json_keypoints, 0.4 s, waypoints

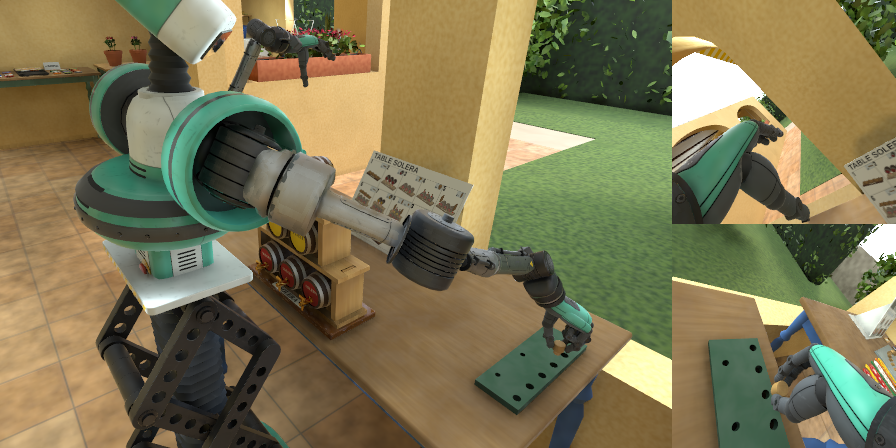R 595 -501 76, 1 0 -100, 69 -72 0, 16, tips 16 29 124, 24 59 125, 6 61 125, -11 42 56, -22 42 51. L 567 325 553, 55 13 -82, -83 -4 -56, 96, tips 15 14 122, 21 -107 124, 4 -107 125, -12 -108 121, -28 -106 101. Base. Camera -248 -749 712, 57 69 -44, 77 -63 2
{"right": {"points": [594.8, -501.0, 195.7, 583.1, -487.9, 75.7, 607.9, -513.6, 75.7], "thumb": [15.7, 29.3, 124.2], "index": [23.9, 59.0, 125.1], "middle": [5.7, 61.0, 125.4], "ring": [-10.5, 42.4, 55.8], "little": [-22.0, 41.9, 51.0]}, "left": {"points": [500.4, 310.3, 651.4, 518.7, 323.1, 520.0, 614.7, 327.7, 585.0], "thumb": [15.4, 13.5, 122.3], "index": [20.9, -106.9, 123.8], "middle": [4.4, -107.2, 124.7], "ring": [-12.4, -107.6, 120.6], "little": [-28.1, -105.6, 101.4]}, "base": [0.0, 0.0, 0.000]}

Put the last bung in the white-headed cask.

{"right": {"points": [553.2, -390.0, 294.4, 546.5, -381.3, 174.5, 561.4, -396.2, 174.4], "thumb": [14.7, 40.2, 121.2], "index": [22.5, 56.0, 123.7], "middle": [5.6, 54.1, 122.5], "ring": [-10.5, 43.4, 55.8], "little": [-21.4, 41.1, 51.3]}, "left": {"points": [500.4, 310.3, 651.5, 518.7, 323.2, 520.1, 614.6, 327.8, 585.0], "thumb": [15.4, 13.2, 122.7], "index": [20.9, -107.5, 123.1], "ring": [-12.4, -107.8, 120.6], "little": [-28.0, -105.8, 101.5]}, "base": [0.2, -0.2, 0.000]}
